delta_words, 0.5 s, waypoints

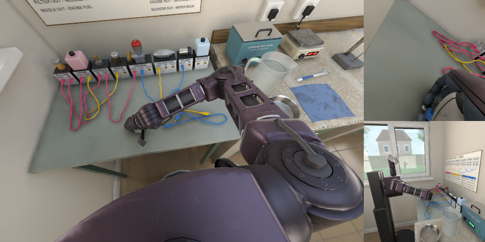R -192 523 219, 0 100 0, -95 0 30, 8, tips 15 25 91, 15 54 91, 5 37 62, -8 34 55, -18 33 50. Base. Head -19 62. Camera 521, 0 88 47, 100 0 0

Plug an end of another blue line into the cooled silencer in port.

R right 10 down 2 away 19 tipaway 0 close 1t500500500i500500500r500500500l500500500 B500500500 E501500
